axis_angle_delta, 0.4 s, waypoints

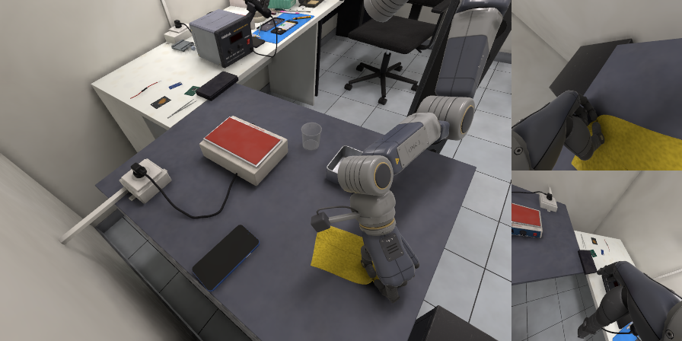R 469 -131 259, 0 0 -100, 100 0 0, 96, tips 15 -12 123, 21 106 124, 4 106 125, -13 107 122, -28 104 102. L 432 665 -7, 0 0 -100, 28 -96 1, 0, tips 18 -38 103, 19 -56 104, 7 -45 63, -10 -41 57, -22 -42 51. Camera 616 821 570, 3 -65 -76, -99 10 -13

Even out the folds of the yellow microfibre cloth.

right position: 0.0 0.0 0.0; rotation: 0.64 -0.72 0.26 0.1
left position: 0.1 -0.4 -0.3; rotation: -0.88 0.42 -0.23 0.3; gripper: 0.0; thumb: 0.0 -0.5 0.1; index: 0.0 0.5 0.1; middle: 0.0 0.0 -0.1; ring: -0.1 -0.1 0.0; little: 0.0 0.0 0.0
